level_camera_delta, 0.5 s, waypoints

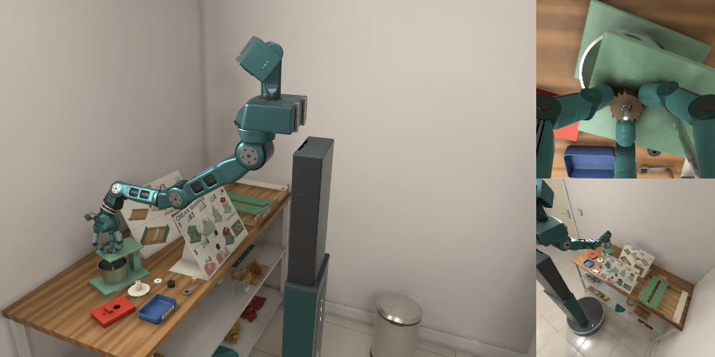R -604 861 1388, 0 100 0, 78 0 63, 27, tips 0 -21 153, 19 11 153, -19 11 153. Base. Camera 1861, 1 37 93, 100 -2 0

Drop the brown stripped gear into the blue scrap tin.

R500493500500500500483t500508496i489494495m511494495 B500500500
